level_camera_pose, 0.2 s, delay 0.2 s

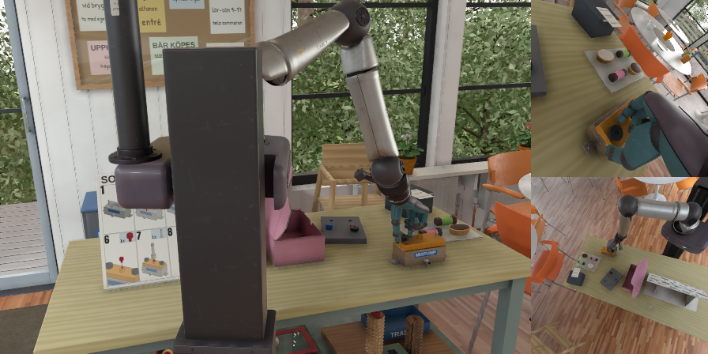R 359 512 1155, 0 100 -1, 76 0 65, 23, tips 15 21 124, 15 76 126, 6 43 74, -10 40 66, -21 39 60. Base. Camera 589, -1 28 96, 100 2 0
R590628539500600499576500565023t500500500i500500500m500500500r500500500l500500500 B500500500

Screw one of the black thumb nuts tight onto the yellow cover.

R590628539500600500550501587022i500497500
